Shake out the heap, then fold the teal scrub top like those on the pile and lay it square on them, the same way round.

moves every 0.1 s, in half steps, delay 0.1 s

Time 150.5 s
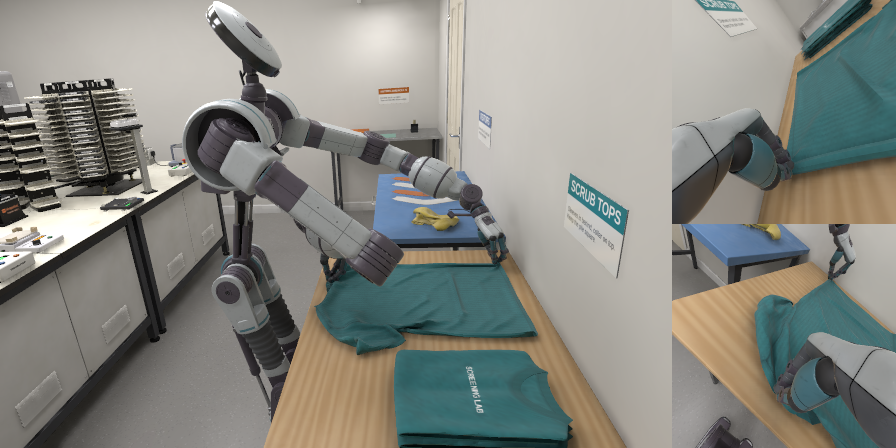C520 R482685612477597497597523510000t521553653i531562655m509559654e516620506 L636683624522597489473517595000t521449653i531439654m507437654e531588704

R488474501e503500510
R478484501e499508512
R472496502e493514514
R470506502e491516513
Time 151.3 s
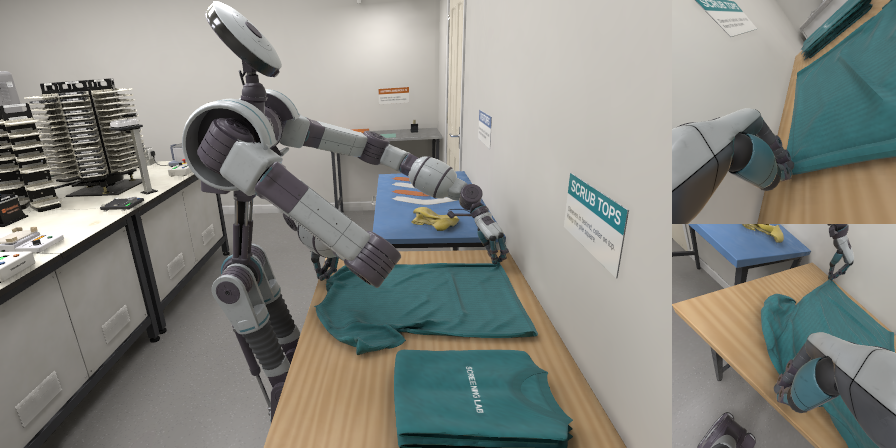C520 R474683612478597497597523510000t521553653i531562655m508559654e515623510 L636682624522597489473517595000t521449653i531439654m507437654e531588704

R500504500t500498500i500503500
Rt505532484i498474488m500489494
Rt506535483i498472488m501485494
hold
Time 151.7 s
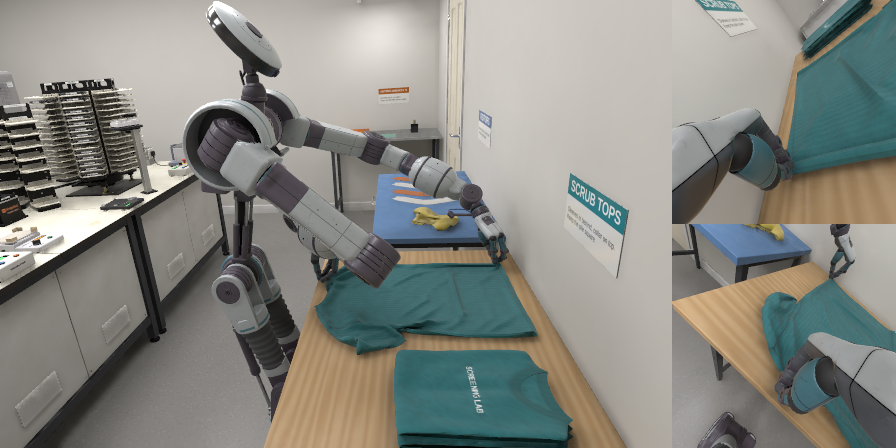C520 R474684612477597497597523510000t519554652i530563655m505561653e514624510 L636683624522597489473517595000t521449653i531439654m507437654e531588704

Ri498474488
hold
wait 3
Rt502498501i500505501m502506501
Rt502497501
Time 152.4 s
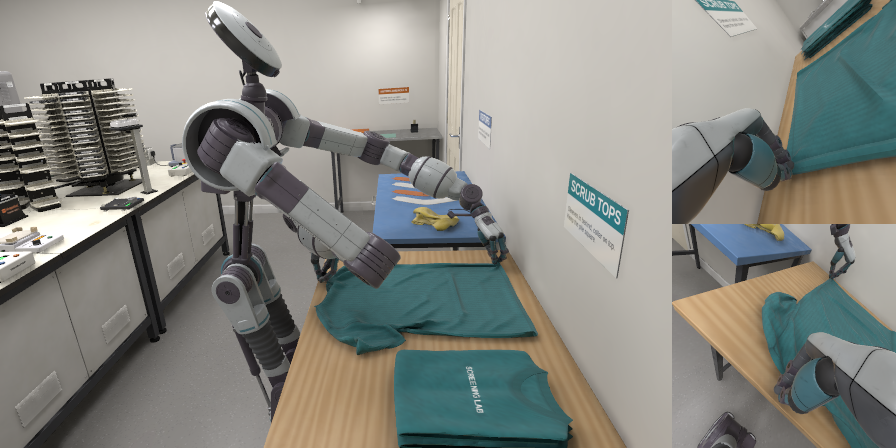C520 R474684612477597497597523510000t518553652i531560654m504559654e514624510 L636683624522597489473517595000t521449653i531439654m507437654e531588704

Rt505522491i499484493m502494497
Rt506534483i498473487m502487493
Ri495475488
Rt505528486i493483492m502487494
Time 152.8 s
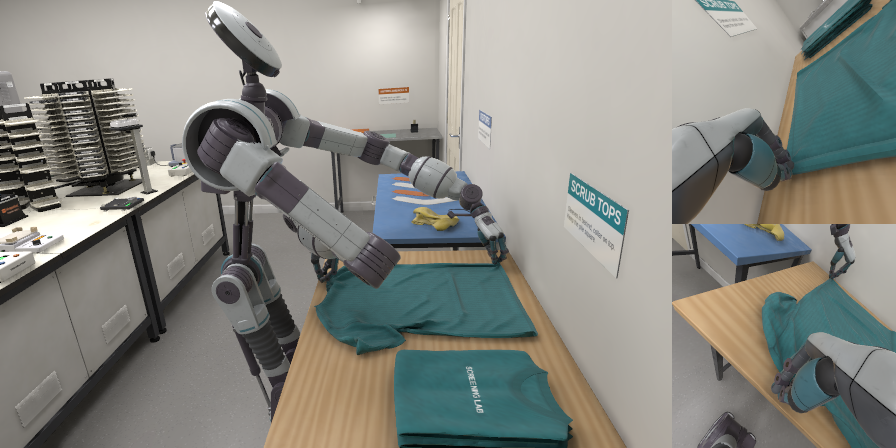C520 R474684612477597497597523510000t520558651i535556653m505561654e514624510 L636683624522597489473517595000t521449653i531439654m507437654e531588704

R500498498t507525488i497484492m500488494
R500494496t505507496i499497498m499499497
R503488492t503484502i500517502m497514499
R505484488500498500500t505473503i500525502m500519500
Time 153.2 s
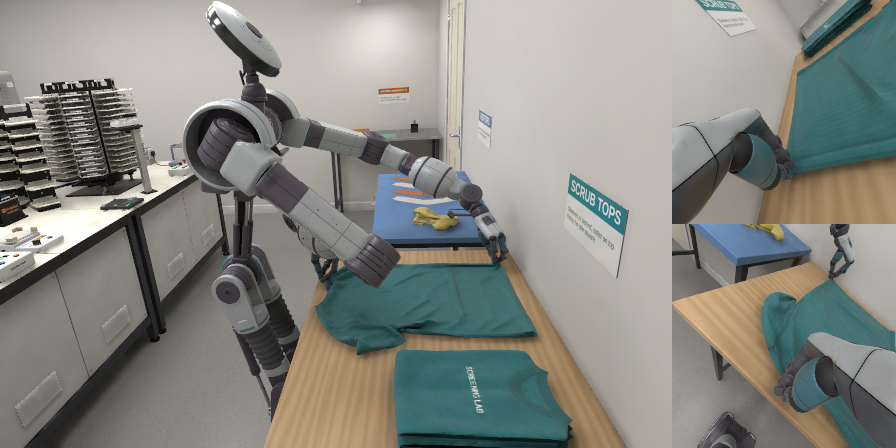C520 R474684612477597497597523510000t517559650i530558653m505563655e514623509 L636683624522597489473517595000t521449653i531439654m507437654e531588704

R507480486500496500500i500525501m500515500
R507478484500496500500t502480503i499517500m500512500
R507478482500496500500e513476483
R509482481500496500500
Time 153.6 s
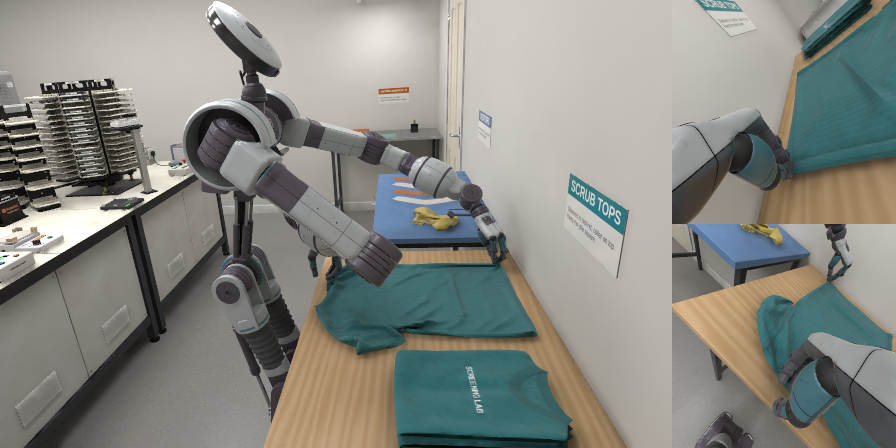C520 R475680610478597497597523512029t522533653i530583655m505581654e515621507 L636683624522597489473517595000t521449653i531439654m507437654e531588704

R511484479500494500500
R511488479500494500500
R512490477500494500500
R512490477500494500500
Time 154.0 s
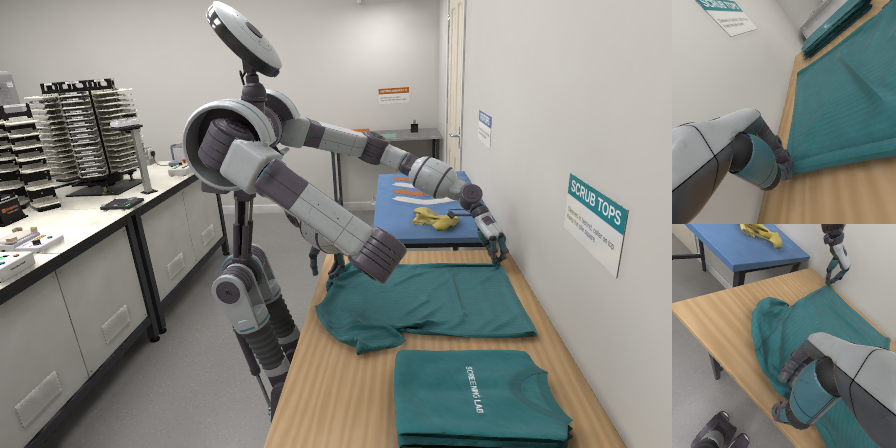C520 R477677605478597496596522515036t521530654i530586654m505586655e517616502 L636683624522597489473517595000t521449653i531439654m507437654e531588704

R511490479500494500500
R509492483
R507494488500498500500
hold
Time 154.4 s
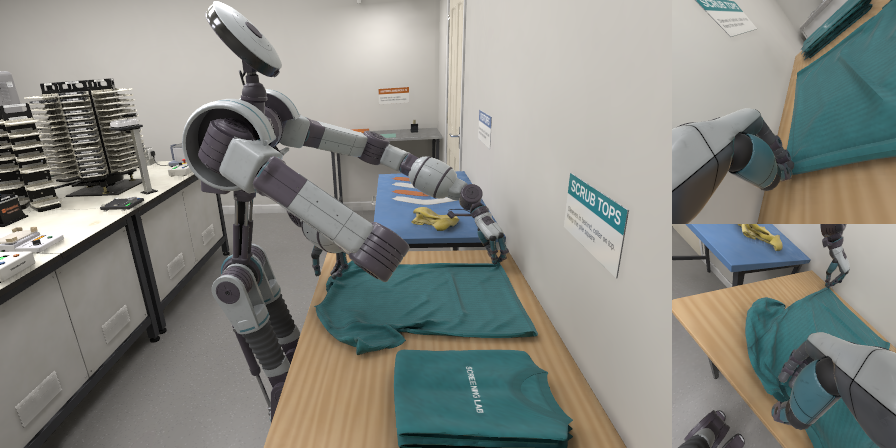C520 R479675601478598496596522519036t521530654i530586654m505586655e518612496 L636683624522597489473517595000t521449653i531439654m507437654e531588704

hold
R500500500
hold
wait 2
R498504502500502502500
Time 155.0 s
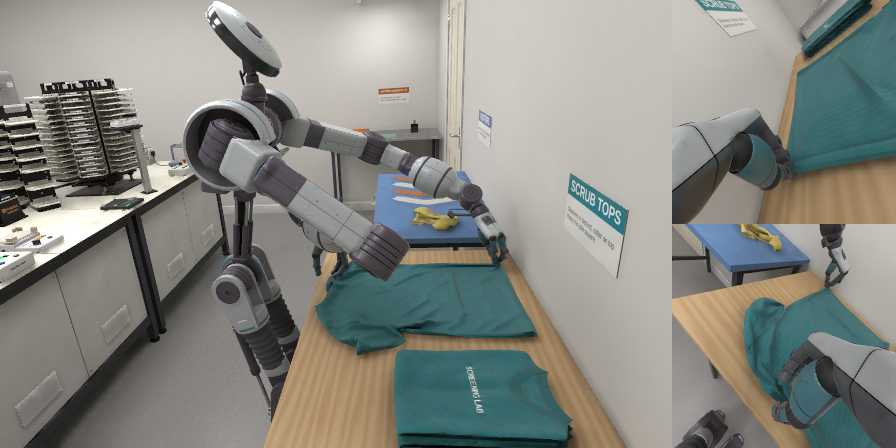C520 R480674600478597496596522519036t521530654i530586654m505586655e518611495 L636683624522597489473517595000t521449653i531439654m507437654e531588704

R496510506500506502500
R493516512500512502500e495522520
R493520516500516502500
R493522516498516502500
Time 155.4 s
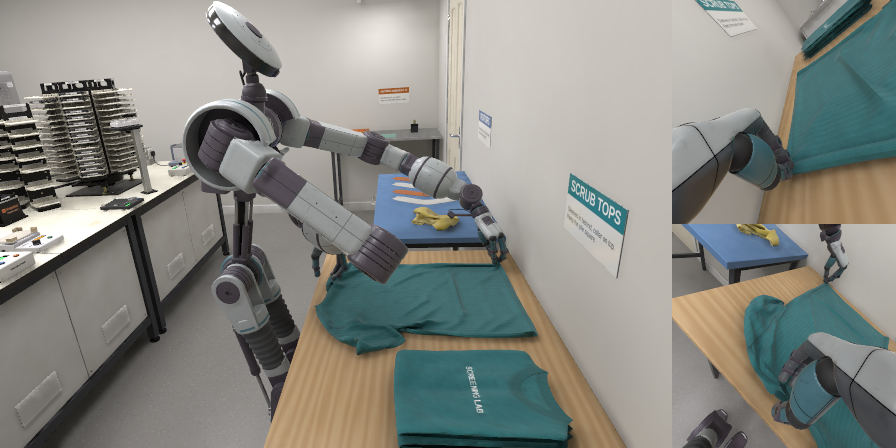C520 R479677602477597497596524514036t521530654i530586654m505586655e517613496 L636683624522597489473517595000t521449653i531439654m507437654e531588704

R493524514500514502500
R496526506500508500500
R496528500
R498522500
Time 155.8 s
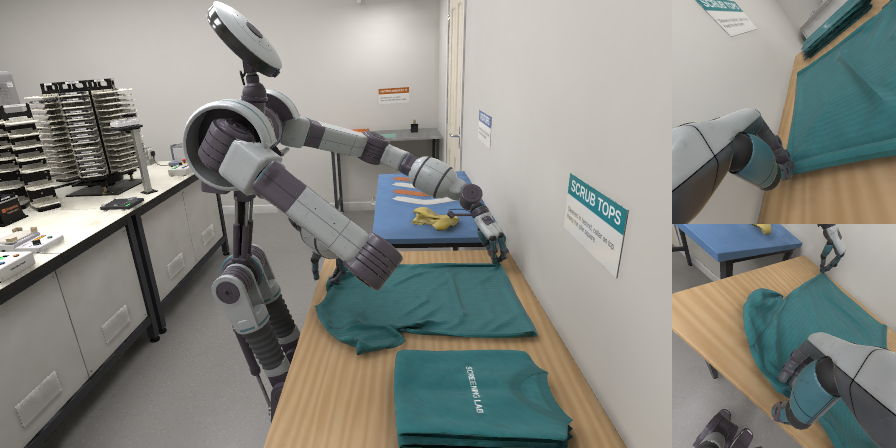C520 R478682604475597498597525506036t521530654i530586654m505586655e514619499 L636683624522597489473517595000t521449653i531439654m507437654e531588704

R500516500
R500510500e502498502
Re502496502
Rm501501500
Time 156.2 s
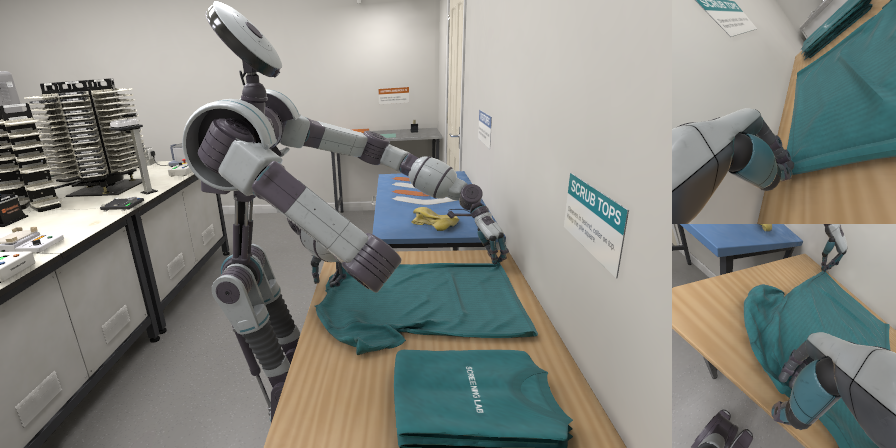C520 R478684604476597498597524506035t521530654i530586654m505585654e513620499 L636683624522597489473517595000t521449653i531439654m507437654e531588704

hold
hold
R496502500t500503499
R492504501t501508499i500497500m500499500
R490504501t500503500i500499501m500500501
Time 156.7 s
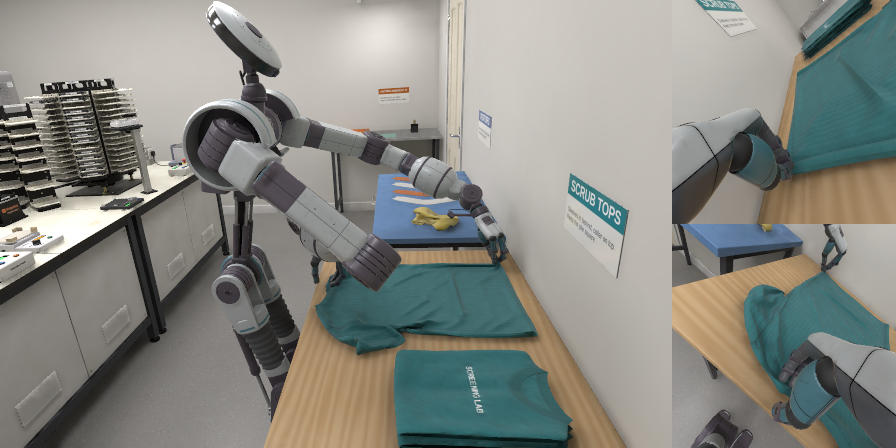C520 R477684604476597498597524506034t521531653i530586654m506586654e514620499 L636683624522597489473517595000t521449653i531439654m507437654e531588704

R490504501t500504500i500496500m500496500
R490504501i500496500
R488506501t500504500i500494500m500496500
R488504501i500495500m500496501
